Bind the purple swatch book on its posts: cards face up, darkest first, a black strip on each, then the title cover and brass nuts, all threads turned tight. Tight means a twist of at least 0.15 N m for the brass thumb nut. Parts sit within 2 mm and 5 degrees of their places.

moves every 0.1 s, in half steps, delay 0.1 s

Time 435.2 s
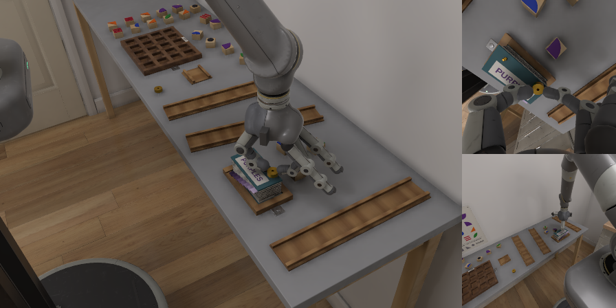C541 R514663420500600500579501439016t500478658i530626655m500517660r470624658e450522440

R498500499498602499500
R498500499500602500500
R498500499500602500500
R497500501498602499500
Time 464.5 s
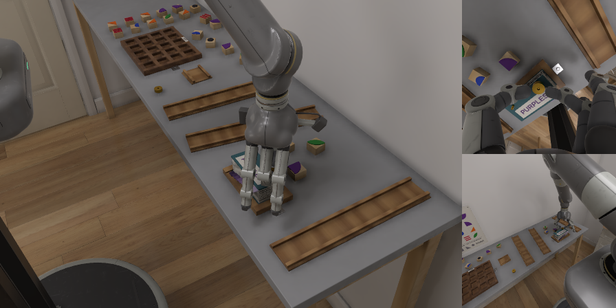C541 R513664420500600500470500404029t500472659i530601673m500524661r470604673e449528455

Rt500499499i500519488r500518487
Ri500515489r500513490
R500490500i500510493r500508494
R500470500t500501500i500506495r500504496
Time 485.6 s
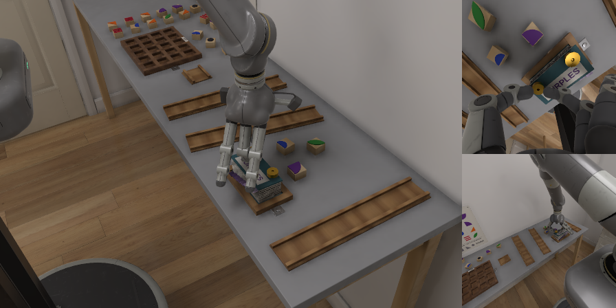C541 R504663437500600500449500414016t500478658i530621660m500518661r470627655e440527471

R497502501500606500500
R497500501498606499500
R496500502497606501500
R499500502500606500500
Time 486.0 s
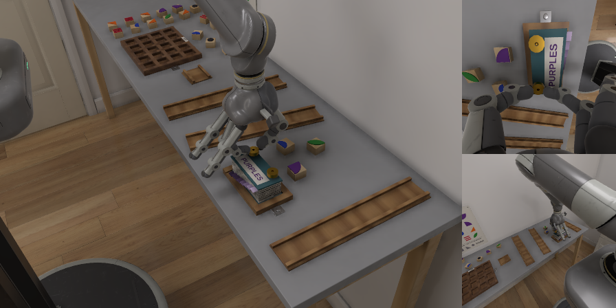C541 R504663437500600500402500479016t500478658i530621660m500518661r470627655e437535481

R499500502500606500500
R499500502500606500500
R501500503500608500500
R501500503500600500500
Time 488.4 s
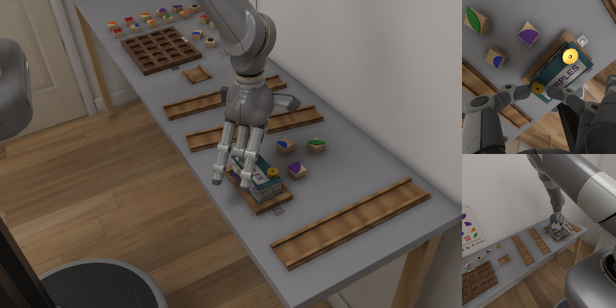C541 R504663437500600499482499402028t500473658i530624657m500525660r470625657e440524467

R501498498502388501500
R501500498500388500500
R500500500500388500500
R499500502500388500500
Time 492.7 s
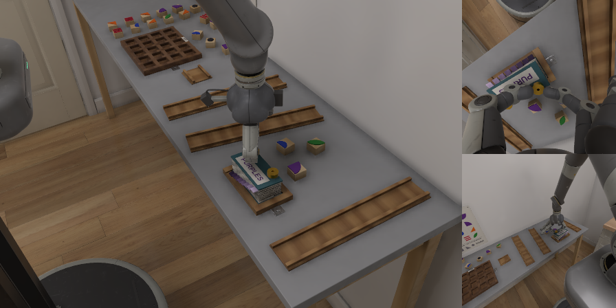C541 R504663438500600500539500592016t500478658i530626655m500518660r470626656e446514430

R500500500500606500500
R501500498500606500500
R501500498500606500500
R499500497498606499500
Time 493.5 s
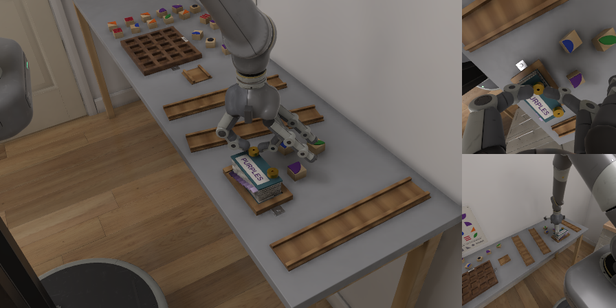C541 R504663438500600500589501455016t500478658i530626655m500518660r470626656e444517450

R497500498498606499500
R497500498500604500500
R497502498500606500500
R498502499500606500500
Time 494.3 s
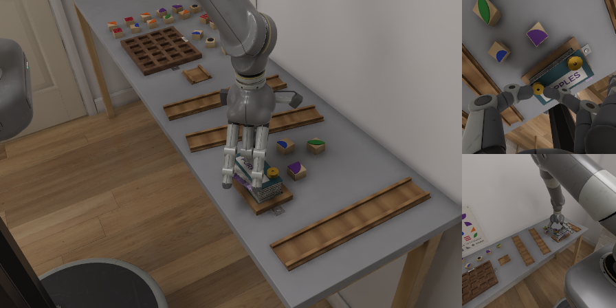C541 R504663437500600500458500409016t500478658i530626655m500518661r470626656e440527471

R496502500500606500500
R497500501499606502500
R496502502499604502500
R496500502498604499500
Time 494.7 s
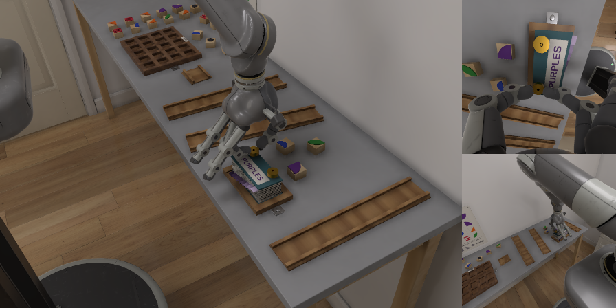C541 R504663437500600500405500469016t500478658i530626655m500518661r470626656e437535481

R496500502500606500500
R499502502499606502500
R499502502499604502500
R499500502500598500500
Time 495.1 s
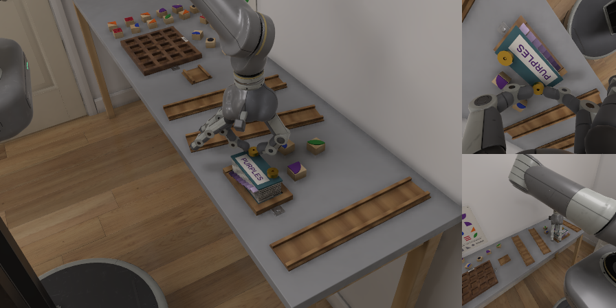C541 R504663437500600500412500548016t500478659i530626655m500517661r470626656e435545489

R499500502500560500500
R500500500500520500500
hold
hold
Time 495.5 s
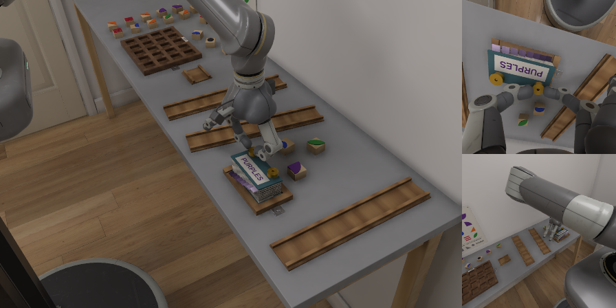C541 R503663438500600500436500577016t500478659i530626655m500517661r470626656e434549491

R500500500500502500500t500511494m500482490r500501499
R500500500500506500500t500504498m500494497
R500500500500502500500t500499500m500501500r500499500
R500500500500488500500t500498500m500502500
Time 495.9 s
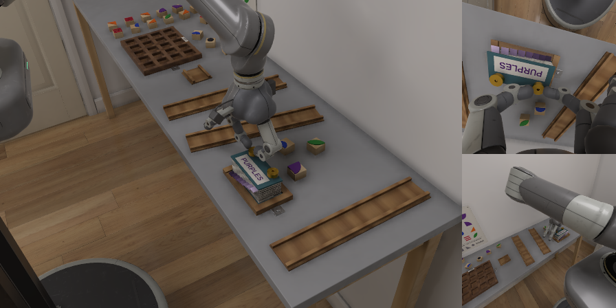C541 R503663438500600500436500577016t500478659i530626655m500518661r470624657e434549491

R500500500500450500500t500496500m500504500
R498500499499412502500t500495500m500505500r500503497
R499500497500394500500t500495500i500499501m500507500r500504496
R501500498502390501500t500497500m500505500r500505496
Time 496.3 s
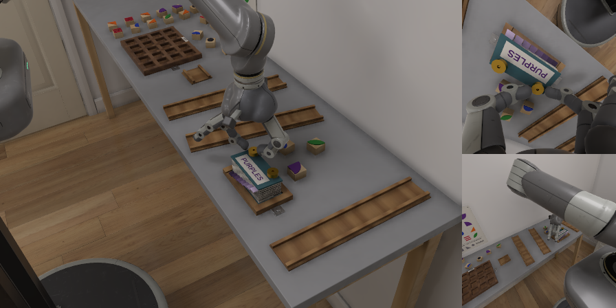C541 R503664438500600500405500532025t500474658i530626655m500522661r470621660e435542487

R501498498500390500500
R501498498500390500500m500501499
R498500499500390500500t500500499m500500499r500501499e510464462
R501500498500390500500
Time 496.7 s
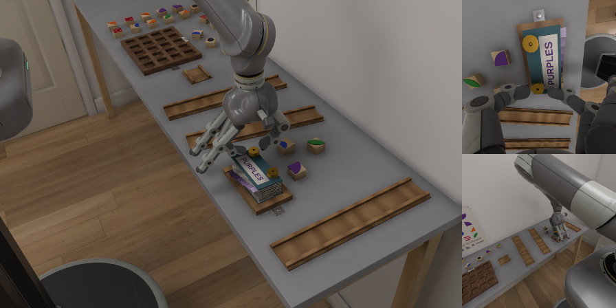C541 R503664437500600500414500449030t500472658i530625656m500525660r470625657e438532478

R501500498500390500500t500501500
R501498498500388500500
R501500498500390500500
R502500501500390500500
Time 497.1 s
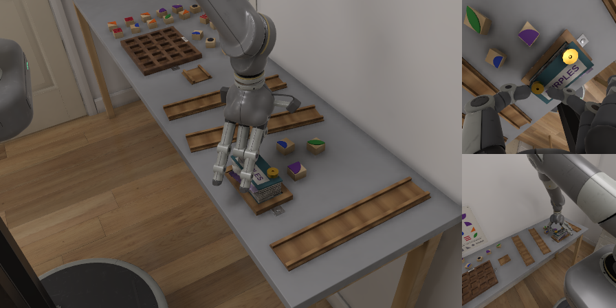C541 R504664437500600500481500402029t500473658i530625656m500525660r470625657e440525467

R502498501500390500500
R500498500500390500500
R500500500499390502500
R502500501499390502500
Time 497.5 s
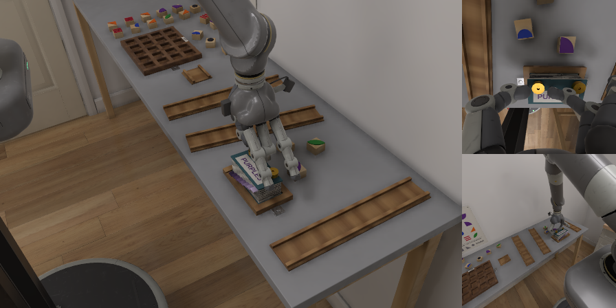C541 R504663437500600499562499422029t500473658i530625656m500525660r470625657e442519456

R502500501502390501500
R500500500502390501500
R498500499500392500500
R499500502500392500500
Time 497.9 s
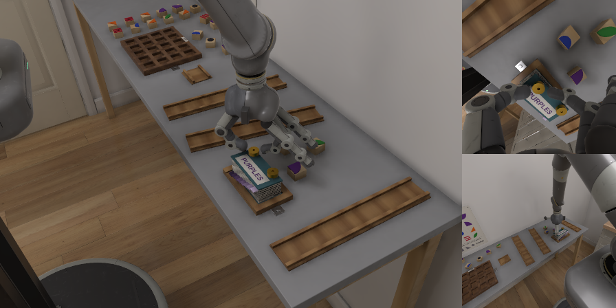C541 R504664438500600500600500506029t500473658i530625656m500525660r470625657e444516445

R499498502500390500500
R500500500500390500500
R499500502501390503500
R499500502501396503500
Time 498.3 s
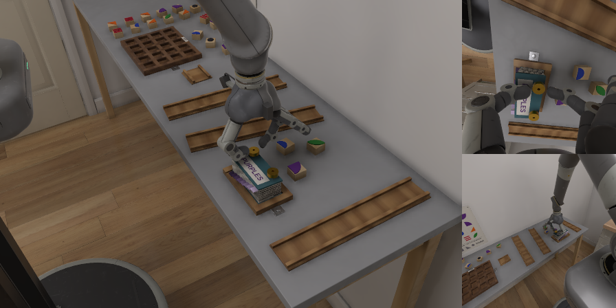C541 R504664438500600500569500572029t500473658i530625656m500525660r470625657e446515434

R500500500500432500500
hold
R499500502500498500500
hold
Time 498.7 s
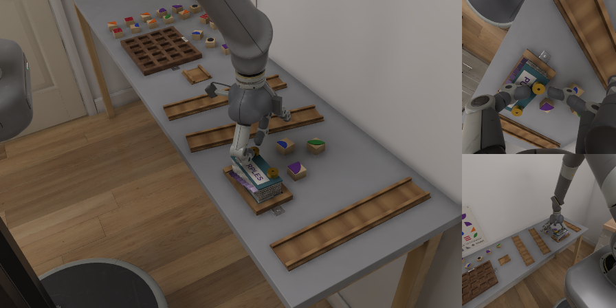C541 R504664438500600500544500590029t500473658i530625656m500525660r470625657e446515430

R500500500500500500500t500503500m500497500
R500500500500492500500t500505500m500495500
R500500500500484500500
R498500499500482500500t500504500m500495500
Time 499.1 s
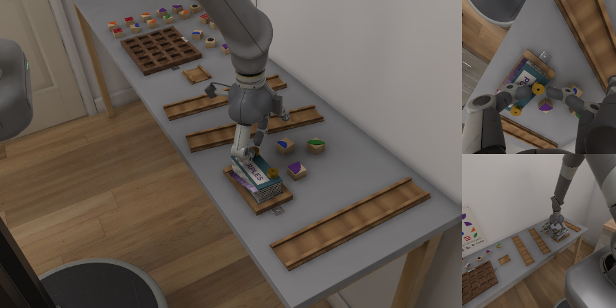C541 R504664438500600500539500592021t500477658i530625656m500521660r470625657e446515430

R499500497500486500500t500503500m500495500
R500498500500496500500t500503500m500495500
R499498502500506500500t500503500m500500501
R500500500t500501498i500499501m500496498r500499501
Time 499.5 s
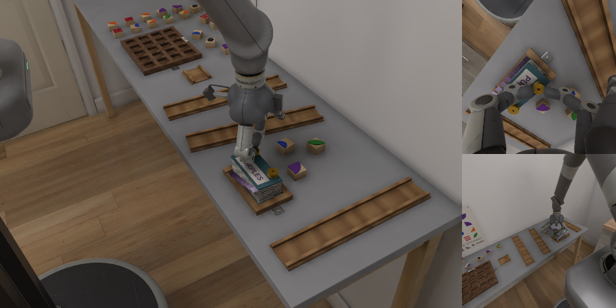C541 R504663438500600500535500594016t500478659i530625656m500518661r470625657e446514429

Rt500506495i500495505m500488493r500496504
Rt500511493i500493506m500480488r500493506
R500500500t500513492i500493506m500478487r500491507
Ri500505496r500505496
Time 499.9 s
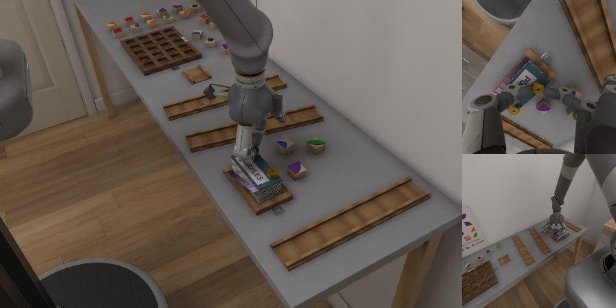C541 R504664438500600500536500593016t500478658i530619662m500518660r470616664e446515429

Rr500505496
Rr500505496
Rr500505496
Rr500504496
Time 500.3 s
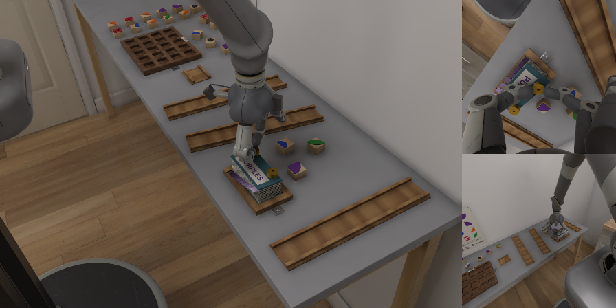C541 R504664438500600500536500593016t500478658i530626656m500518660r470622660e446515430

Rr500504496
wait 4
R500500500500546500500e498500524
R501500498500590500500
R501500498500604500500
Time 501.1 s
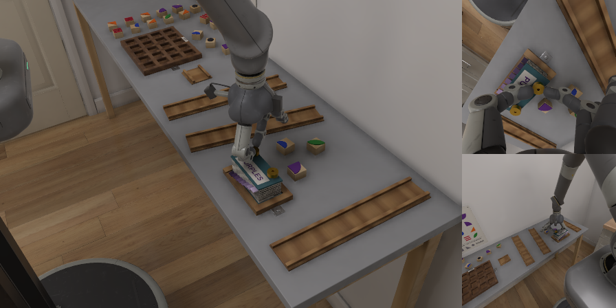C541 R504664438500600500565500576016t500478658i530626656m500518660r470620661e446515434

R499500497500604500500
R499500497500602500500
R499500497500604500500
R499500497498604499500
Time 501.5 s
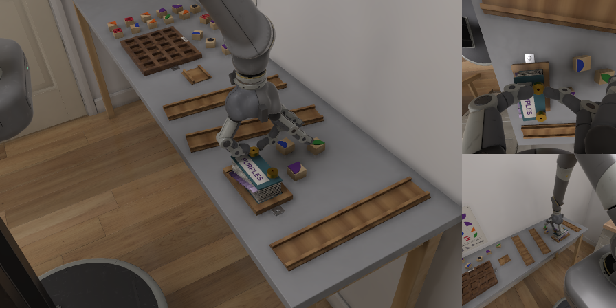C541 R504664438499600500599500517016t500478658i530626656m500518660r470620661e445516443

R499500497498604499500
R498500499500604500500
R498500499500602500500e489514551
R498500499498602499500
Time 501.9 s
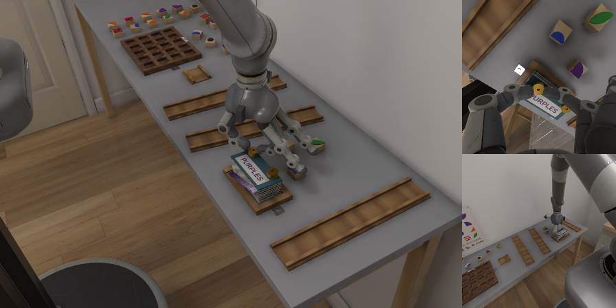C541 R504663437500600501574501433016t500478658i530626656m500518660r470620661e443518453

R498500499498604499500
R498500499500602500500
R497500498500602500500
R497500501498604499500
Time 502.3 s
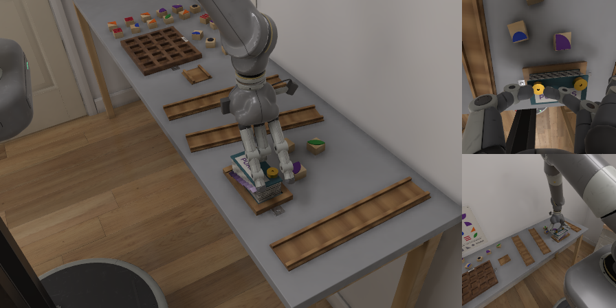C541 R504663437500600501514501401016t500478658i530626656m500518660r470620661e441523464

R497500501498604499500
R497502501500602500500
R497502501500602500500
R497500501499604502500
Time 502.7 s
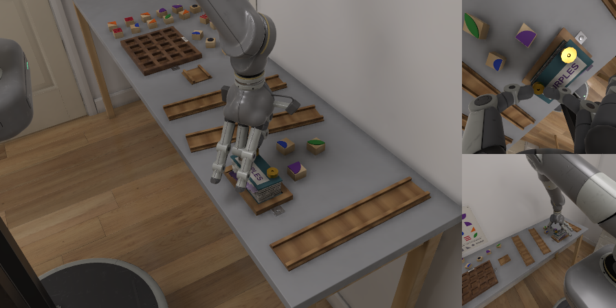C541 R504664437500600501439501421016t500478658i530626656m500518660r470620661e439529474

R497500501499604502500
R499500502500604500500
R499500502500602500500
R499500502500602500500
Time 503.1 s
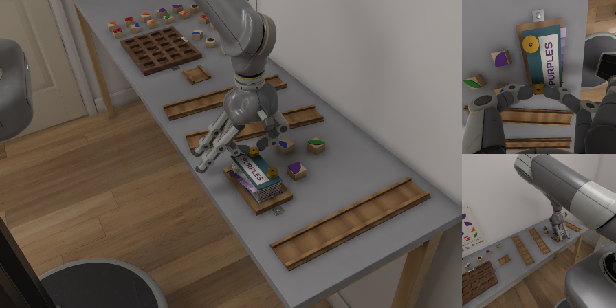C541 R504664437500600500401500489016t500478658i530626656m500518661r470620661e437538483

R499500502499604502500
R499500502499604502500
R499500502500596500500
R499500502500560500500
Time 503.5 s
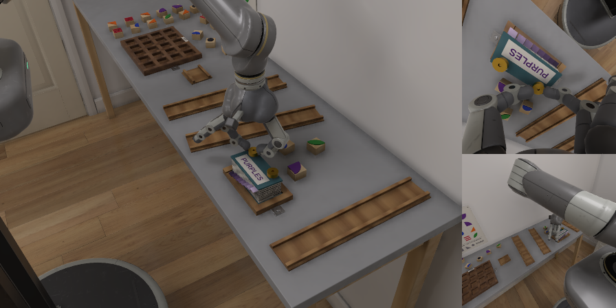C541 R504664438500600500423500563016t500478658i530626656m500518661r470620661e434548490

hold
R500500500
R500500500500498500500
Rt500510494m500483490r500504497
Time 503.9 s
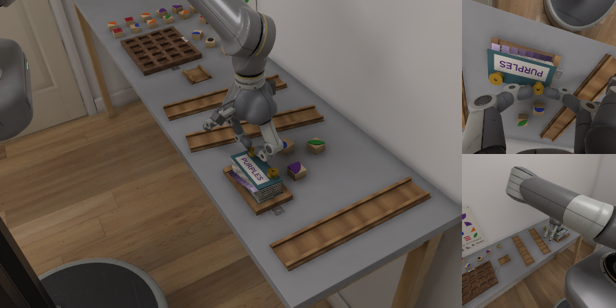C541 R504664438500600500435500576016t500478658i530626656m500518661r470620661e434549491

R500500500500504500500t500503498m500494497r500501499
R500500500500506500500t500499500m500501500r500499500
R500500500500500500500t500498500m500502500r500499501
R500500500500488500500t500496500m500504500r500497502
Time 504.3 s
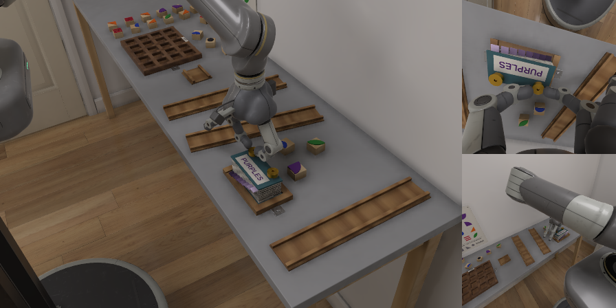C541 R504664438500600500436500577017t500477658i530626656m500518660r470620660e434549491

R498500499500450500500t500495500m500505500r500497503
R498500499500412500500i500499501m500506500r500502498
R499498497500394500500r500505496e509458473
R499498497500390500500r500504496
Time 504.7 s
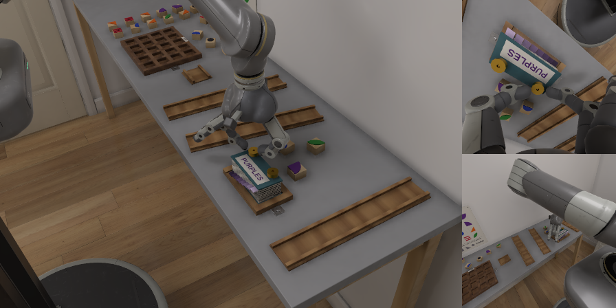C541 R503664438500600500405500530027t500473658i530625656m500524661r470620661e435542487

R499500497500390500500r500504496
R501500498500390500500r500503497
R501498498500390500500r500505496
R500498500500390500500r500503497
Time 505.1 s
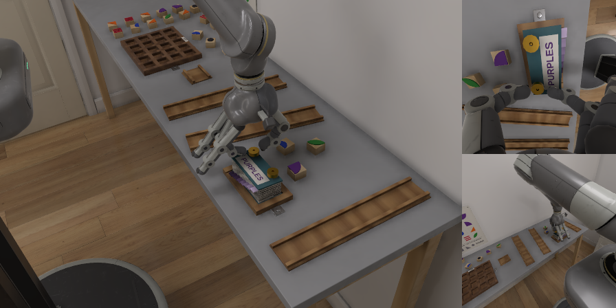C541 R504664437500600500414500448029t500472658i530625656m500525661r470621660e438533478

R500500500500390500500r500504496
R501500498500390500500r500502498
R501498498500390500500
R503498499500390500500
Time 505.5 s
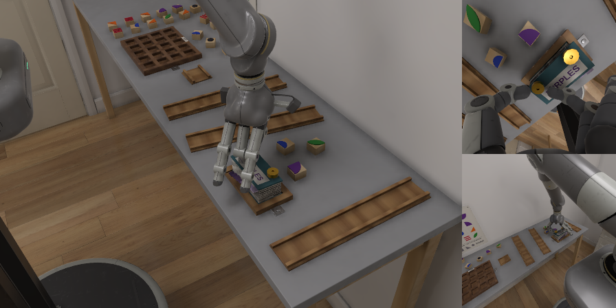C541 R504664437500600500483500402029t500472658i530625657m500525661r470625657e440524467

R502500501500390500500
R500500500500390500500
R500500500500390500500
R500500500502390501500
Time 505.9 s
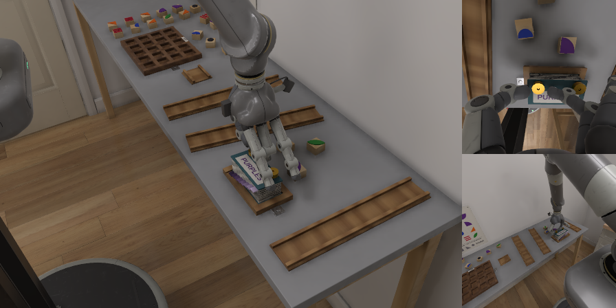C541 R504664437501600500563499422029t500472658i530625657m500525661r470625656e443519455

R500500500501390503500
R502498501500390500500
R501500503500390500500
R499500502500392500500
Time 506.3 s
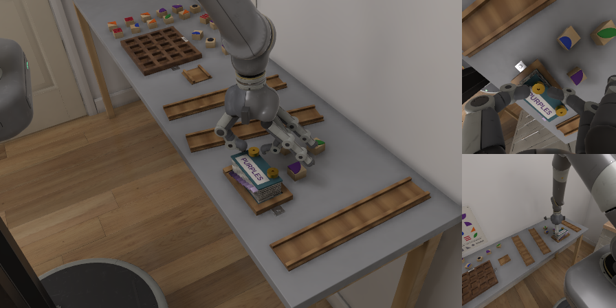C541 R504664438500600500600500507029t500472658i530625657m500525661r470625656e444516444

R500500500500392500500
R500500500500390500500e507496460
R497500501499390502500
R497500501499396502500
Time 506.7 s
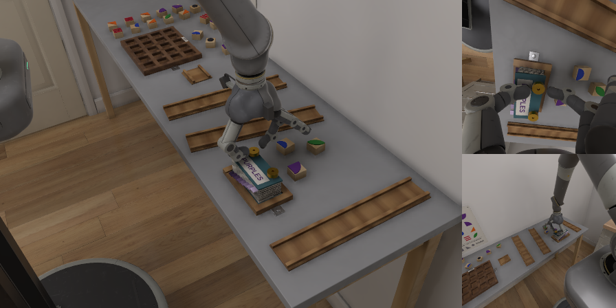C541 R504664438500600500568500573029t500472658i530625657m500525661r470625656e446515435

R500498500502434501500
R500498500502476501500
R500500500
hold
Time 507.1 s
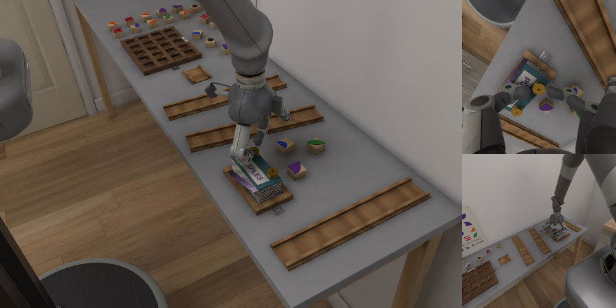C541 R504664438500600500543500590029t500472658i530625657m500525661r470625656e446515431

Rt500504500m500496500
R500500500500492500500t500505500m500494500
R500500500500482500500t500505500
R500500500500482500500t500504500m500494500
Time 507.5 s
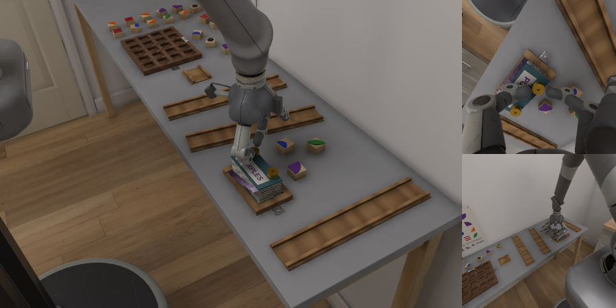C541 R504664438500600500537500593021t500476658i530625657m500520661r470625656e446515430

R500500500500486500500t500503500m500494500
R500500500500496500500t500503500m500494500
R500500500500506500500t500500499i500499501m500496498r500499501
Rt500506496i500494505m500488493r500494505
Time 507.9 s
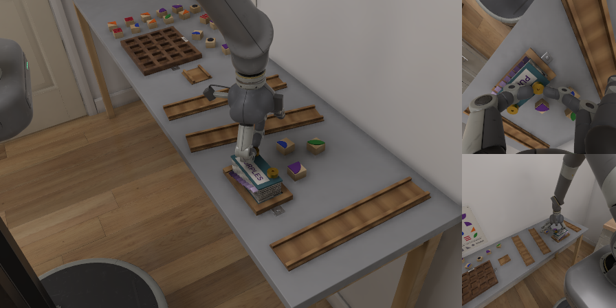C541 R504664438500600500534500594016t500478659i530625657m500517662r470625657e446515430

Rt500511492i500493506m500481487r500493506
R499500497500502500500t500514492i500493506m500478486r500493506
Rt500515491i500492506m500476485r500492506
Rt500515492i500506494r500506495
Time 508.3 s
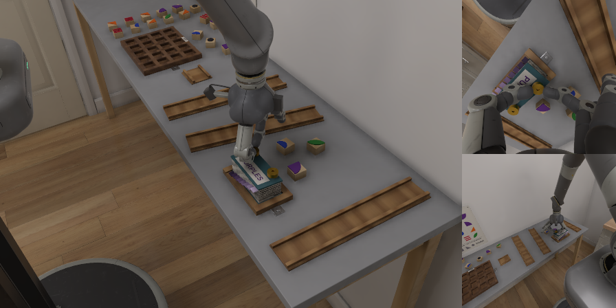C541 R504664438500600500535500594016t500478658i530617664m500517661r470617663e446515430

Ri500509492r500509492
hold
Ri500504497
Ri500502499
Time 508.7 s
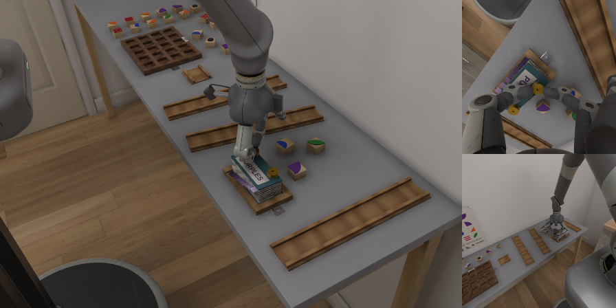C541 R504664438500600500535500594016t500478659i530626656m500517661r470625656e446515430

hold
hold
hold
hold
hold
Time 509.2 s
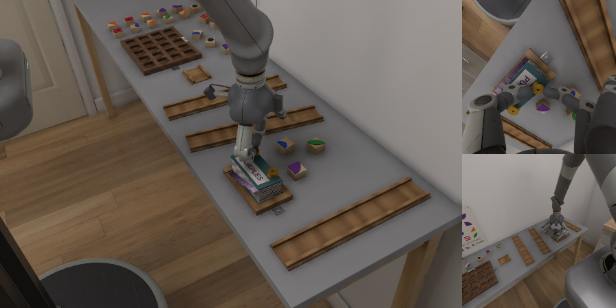C541 R504664438500600500535500594016t500478659i530625657m500517661r470626656e446515430

R500500500500546500500
R501500498500592500500
R501500498500608500500
R499500497498610499500
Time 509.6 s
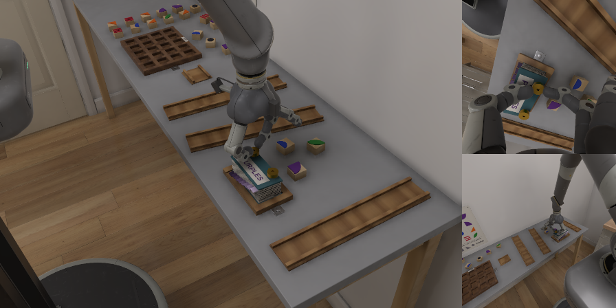C541 R504664438500600500579500562016t500478659i530625657m500517661r470626655e446515436

R499500497498610499500
R499500497500608500500
R499502497500608500500e492510551
R498502496500608500500
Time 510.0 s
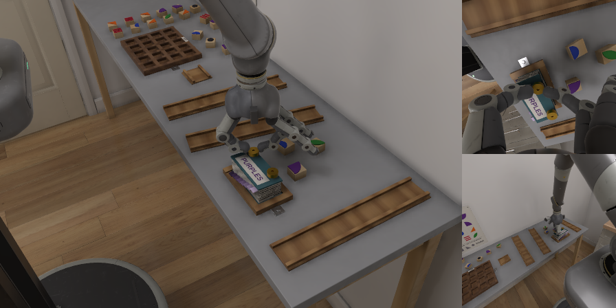C541 R504664438500600500596500472016t500478659i530625657m500517661r470626655e444517446

R497500498498608499500
R497502498498608499500
R497502498500608500500
R497502498500608500500
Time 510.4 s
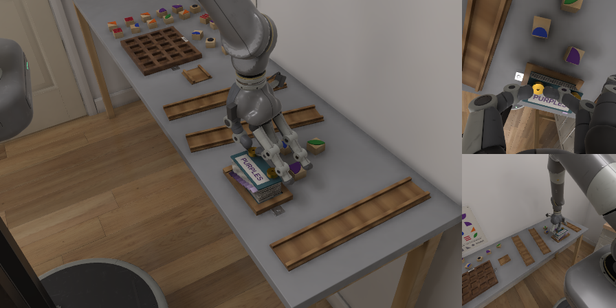C541 R504664437500600501553500415016t500478659i530625657m500517661r470626655e443520457

R496502500498606499500
R496502500497608501500
R496502500499608502500
R497502501500606500500
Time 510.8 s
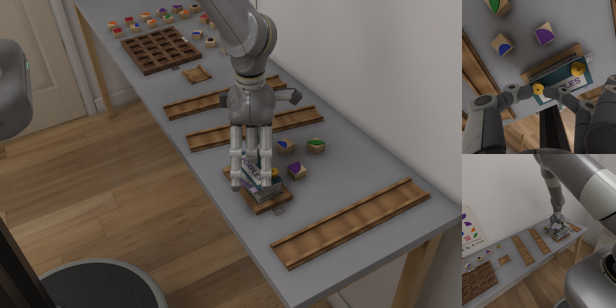C541 R504664437500600500473500404016t500478659i530625657m500517661r470626655e440525468

R495500502500608500500
R495500502500608500500
R496502502499608502500
R498502503499606502500
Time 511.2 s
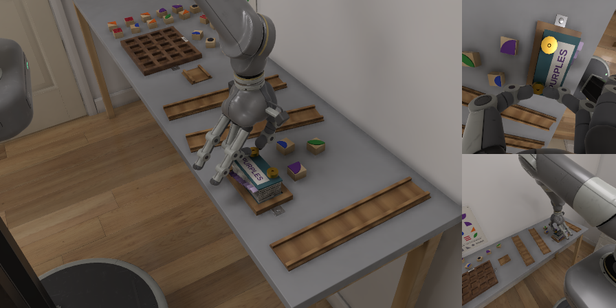C541 R504664437500600501410500456016t500478659i530625657m500517661r470626655e438533478

R498500503497606501500
R498500503498608499500e485552547
R499500502500608500500
R499500502500600500500
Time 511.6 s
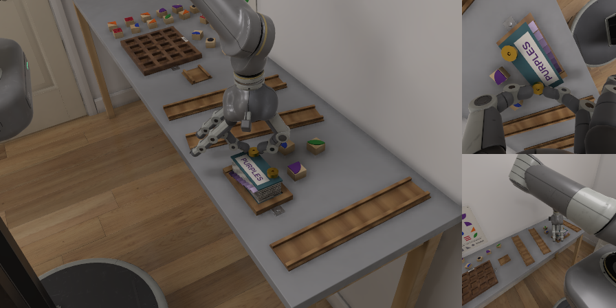C541 R503664438500600500407500536016t500478659i530625657m500517661r470626655e435543488

R499500502500562500500
hold
hold
hold
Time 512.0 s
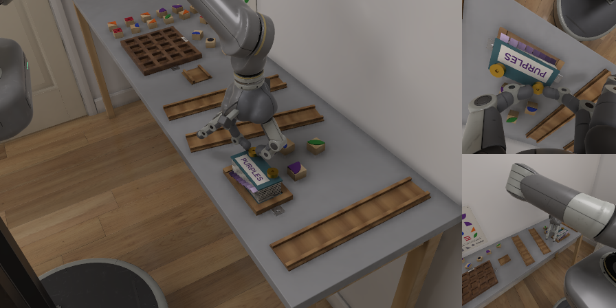C541 R503664438500600500420500560016t500478659i530625657m500517661r470626655e434547490

R500500500500504500500t500508496m500487493
R500500500500506500500t500501500i500501500m500499500
Rt500498500i500501500m500501500
R500500500500488500500t500497500m500503500
